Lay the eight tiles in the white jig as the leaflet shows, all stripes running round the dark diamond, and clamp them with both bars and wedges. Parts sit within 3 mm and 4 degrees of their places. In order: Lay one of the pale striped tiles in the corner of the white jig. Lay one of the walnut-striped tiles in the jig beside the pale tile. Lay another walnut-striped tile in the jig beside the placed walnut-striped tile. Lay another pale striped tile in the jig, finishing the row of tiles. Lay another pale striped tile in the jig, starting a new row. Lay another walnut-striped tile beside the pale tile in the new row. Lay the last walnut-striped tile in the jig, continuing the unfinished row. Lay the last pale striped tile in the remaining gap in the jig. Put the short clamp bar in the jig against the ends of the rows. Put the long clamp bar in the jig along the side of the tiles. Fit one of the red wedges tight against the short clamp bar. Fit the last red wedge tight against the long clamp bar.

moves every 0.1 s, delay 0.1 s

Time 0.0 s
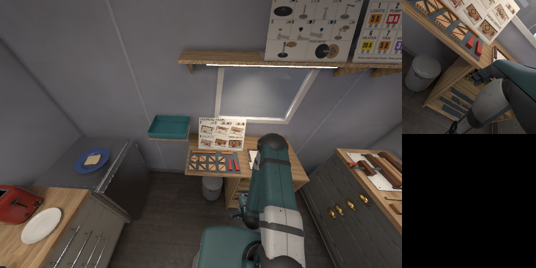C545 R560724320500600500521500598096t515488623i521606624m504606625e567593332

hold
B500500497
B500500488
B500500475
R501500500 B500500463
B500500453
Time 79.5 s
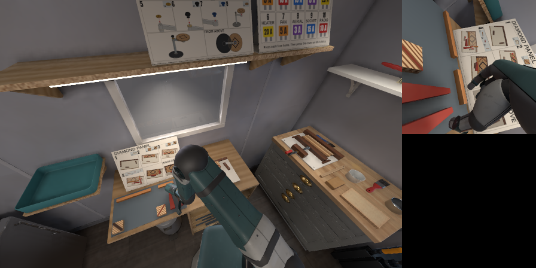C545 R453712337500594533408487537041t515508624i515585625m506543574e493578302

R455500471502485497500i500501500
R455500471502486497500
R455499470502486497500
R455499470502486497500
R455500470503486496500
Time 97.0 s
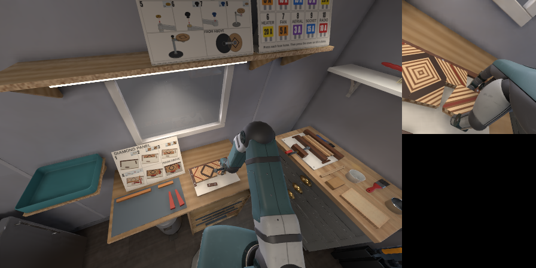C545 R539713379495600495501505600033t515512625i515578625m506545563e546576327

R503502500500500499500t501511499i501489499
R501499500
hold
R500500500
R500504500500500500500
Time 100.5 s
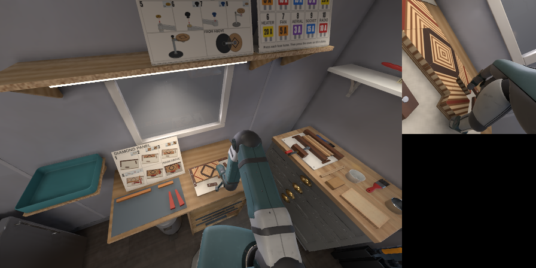C545 R537721378518592534463475589040t515509624i516585626m506543574e542590332

R494501510500500501500
R495501509499500501500
R496500507
hold
hold
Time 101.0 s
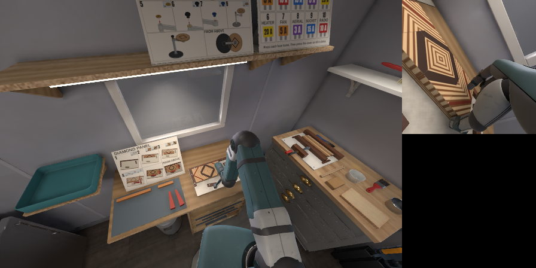C545 R535721382517593533463474589040t515508624i516585626m506543574e541591333

hold
R501498499t500501500
R500495497
R498487496500500501500t500505500i500496500m500500499
R493481496498500503500t500508500i500492500m500500497
R479480494496499505500t500502500i500499500m500500501
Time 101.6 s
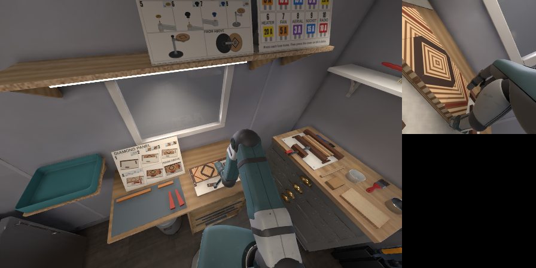C545 R533716381515593533464475590034t515513624i516581626m506543573e540585331

R466484492495498506500t500506499i500495499m500501500
R457490491494497507500t500499500i500501500m500500502
R452496489493496507500i500499500
R450499489493496507500t500499500
R449500489493496507500
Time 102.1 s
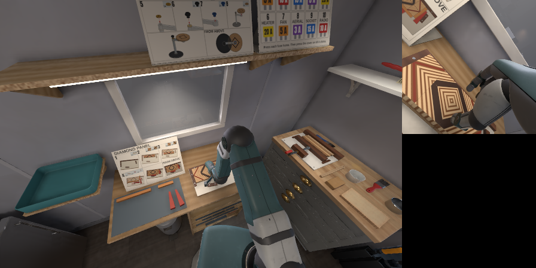C545 R513711376503597523462480590032t515514624i515579626m506543574e531579326

R449500489492497506500t500505500i500496500m500500499
R449500489492497506500m500501500
R449500489493497505500i500496500
R449500488492497505500t500503500i500497500m500500501
R449499488492498504500i500496500m500499500
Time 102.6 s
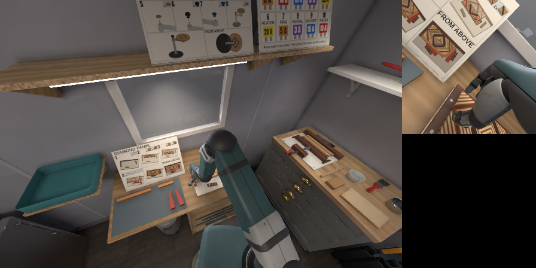C545 R483712369491599507458490590025t516519624i516574626m506544574e514578319

R449499489492498504500t500503500
R449500489492499504500t500503500i500496500m500500499
R450501489492499503500t499503500m500501500
R454506489493499502500i500496499
R460511490493500502500t500502500i500499500m500500501
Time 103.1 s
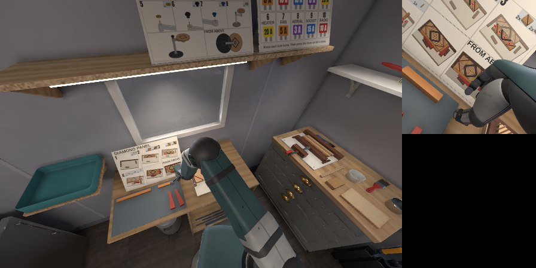C545 R456713363486599492456501590018t515523624i516569625m506544574e502581313

R473513494495501502500t500503499i500496499m499500500
R486513497497502501500t500499500i499501500
R495508498t500504499i500496499m500500499
R499502499t500499500i500502500m501500500
Rt500503500i500497500
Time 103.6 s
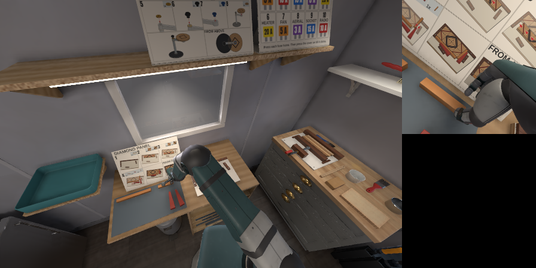C545 R448718361484598487458506591014t515525624i516567625m506544574e498587312

Rt501507499i501494499m500500497
R500501500t501510498i501490498
R500505500t499497501i499504501m500500501
R500511500m500500502
R500516501t499494501i499507501m500500502
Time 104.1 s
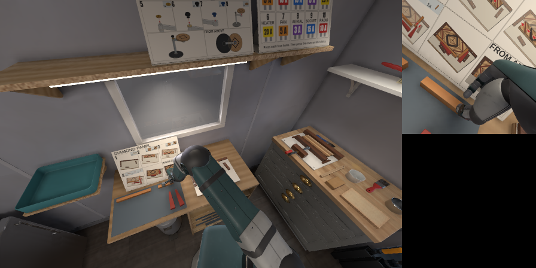C545 R448720361484598487458505591009t515529624i516564625m507543572e497588313

R500518501t500504500i500496500m500500501
R501514500t500506500i500495500
R501508500
R500503500t500501500
Rt501505499i501494499m500500499
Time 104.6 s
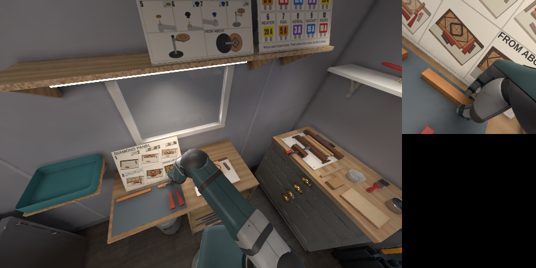C545 R448727361484598487458505591007t515531624i515563625m507543574e496595314

Rt501510497i502490497m500500497
Rt501513496i502487496
Rm500500497
Rm500500497
Rm500500497
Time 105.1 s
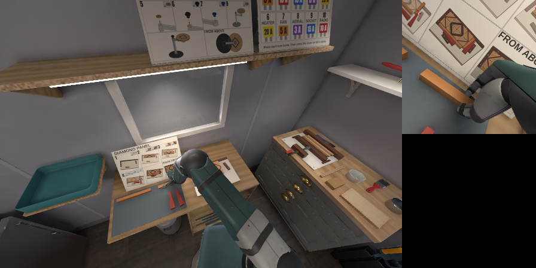C545 R448727361484598487458505591004t515533624i516561625m507544570e496595314

R500498500m500500497
R500495500m500500497
R502488500500501501500
R505478500500502501500m500500497
R514472501500504502500
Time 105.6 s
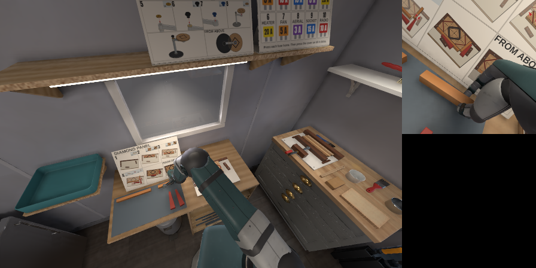C545 R449721361483598487459505591004t515533624i516561625m507544566e498590313

R527472501499508503500
R538480502499510503500m500501498
R547490503499512503500
R552497504499513503500
R553499504499514503500
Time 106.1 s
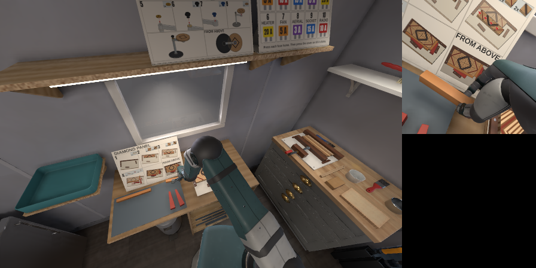C545 R470712362475596490478504597004t515533624i516561625m507545563e508578316

R554500504500514503500
R554500504500514503500
R554500504500515503500
R554500504500515503500
R555500504500516503500
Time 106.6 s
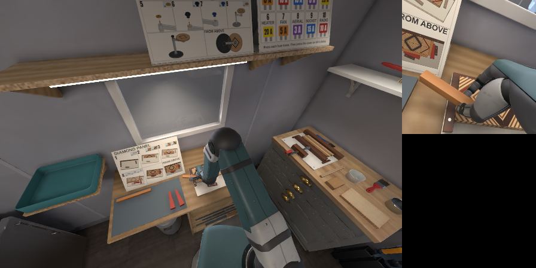C545 R498712364467594499506504600004t515533624i516561625m507545563e523576322

R555500504500516503500
R554501504500516503500
R554501503501516503500
R555500503501516503500
R555500503501517503500
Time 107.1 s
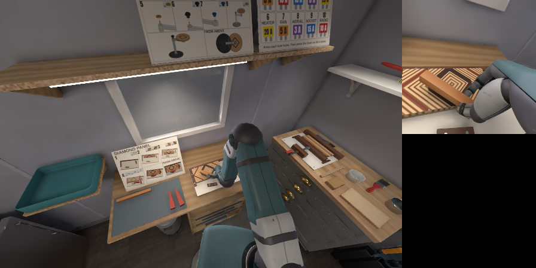C545 R524712366463592509533504594004t515533624i516561625m507545563e537576326

R555500503501517503500
R554500503501517503500
R553502503501516503500
R551504502502515502500
R542507501502513502500
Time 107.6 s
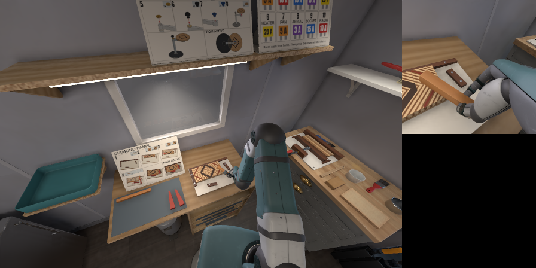C545 R552712369462590523561505579004t515533624i516561625m507545563e555577327

R528509501501508501500
R515507501501504500500
R506504500500502500500
hold
hold
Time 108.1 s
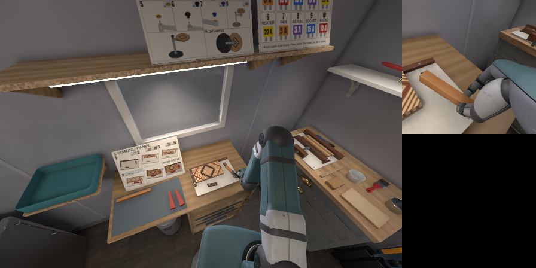C545 R563716369463588528569506572004t515533624i516561625m507545563e564581328

hold
R500504500
R500510500500499499500
R500515500
R499517500500500500500
R497514500501502502500t502511497
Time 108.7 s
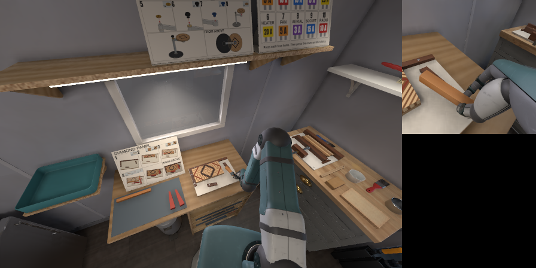C545 R563720369464589528568505573004t515533624i516561625m507545563e564585330

R496509502503503504500
R495504505504503503500
R494502508503501503500
R493500510502501502500
R494500510501500502500t501508498i501491498
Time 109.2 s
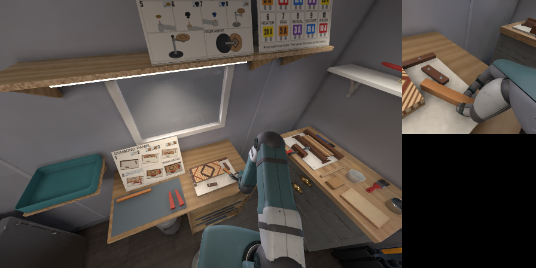C545 R560724372460585534571505570004t516533624i516561625m507545563e562591332

R495500508501500501500t500503499i500497499
R497500505t500499500i500501500
Rt500497500i500503500
Rt500496500i500504500
hold
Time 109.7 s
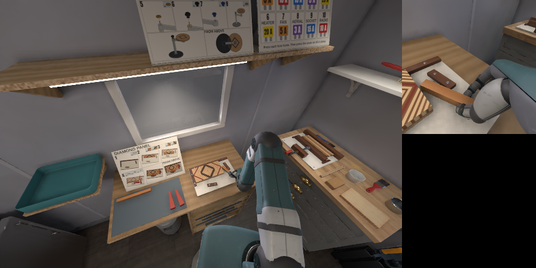C545 R558724375459584535571505571007t515531624i515563625m507545563e561592333

R500500500m500499503
Rt500498500i500501500m500499506
Ri500501500m499500507
R499500498m500498505
R497500496501500501500m500500505
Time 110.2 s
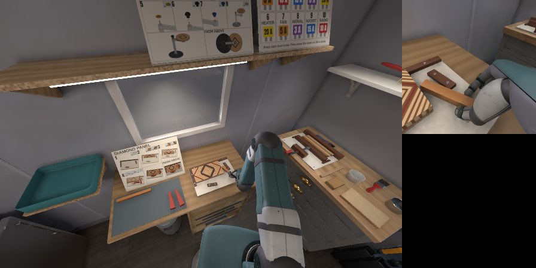C545 R558724375459584535571505571012t515527624i515566625m507544568e561592333

R494500493m500499503
R492500491502500502500
R490500490502501502500m500501502
R489500490502500503500
R490500491503500502500
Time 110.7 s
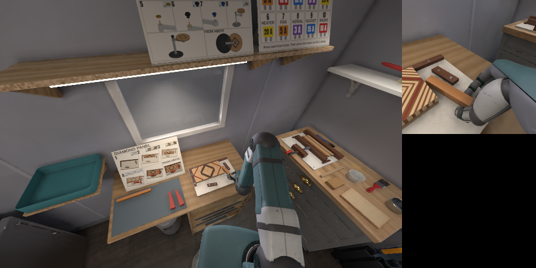C545 R554724371457582537571506570013t515527624i515567625m507543573e558593333

R492501493502500502500
R496500495
R500500495500500500500
R504500491499500499500
R506500487498500498500
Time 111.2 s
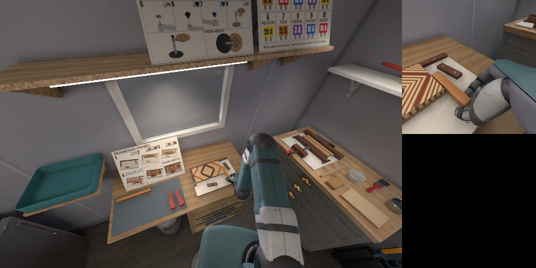C545 R552724367455580539571505570013t515527624i515567625m507544574e558594334

R505499488498500498500
R504500490
R502500495499500499500
hold
hold
